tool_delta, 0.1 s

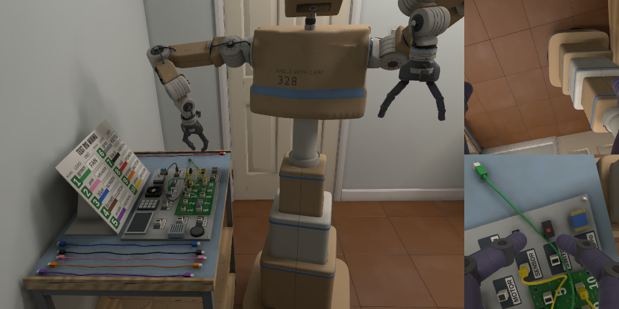R -174 645 1366, 11 95 30, 93 1 -38, 27, tips 0 -22 146, 0 21 147. L 466 356 912, 0 100 0, -96 0 27, 126, tips 0 75 146, 0 -74 147. Base. Camera 772, -2 45 89, 100 5 0

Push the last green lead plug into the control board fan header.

R518500506503508500499t500501500i500500500 L500500500 B500500500
